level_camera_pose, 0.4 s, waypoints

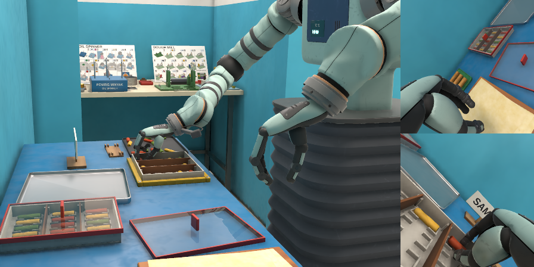R -152 346 1226, -37 93 -10, -90 -38 -21, 2, tips 13 29 104, 13 50 105, 5 37 61. L 118 203 646, 0 100 0, 100 0 9, 22, tips 13 -22 105, 17 -56 105, 3 -57 105. Base. Camera 1166, 0 22 98, 100 -2 0
R462586557463593490410462479002t500500500i500500500m500500500 L530551411500600500600500509022t500500500i500500500m500500500 B500500500

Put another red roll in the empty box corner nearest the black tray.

R462587557464593490410462480006t500497500i500503500
